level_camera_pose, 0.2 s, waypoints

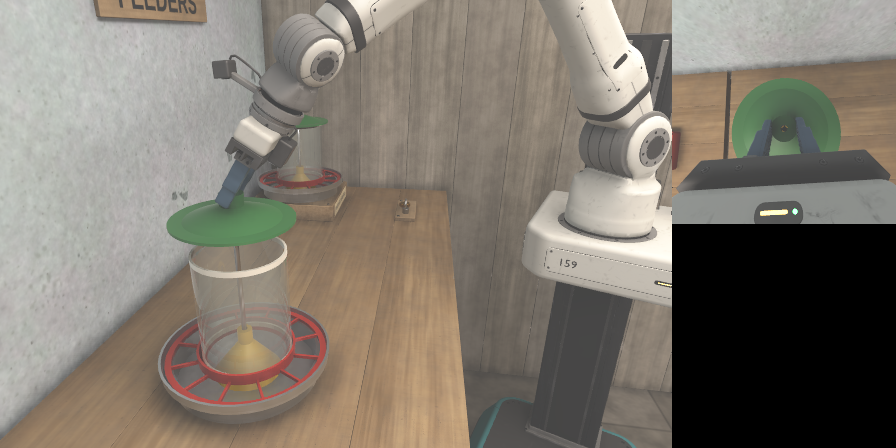R -152 206 639, -53 84 9, 16 0 99, 33. Base. Camera 1296, 0 37 93, 100 1 0
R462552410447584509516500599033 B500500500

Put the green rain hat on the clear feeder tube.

R462556410447584509516500599025
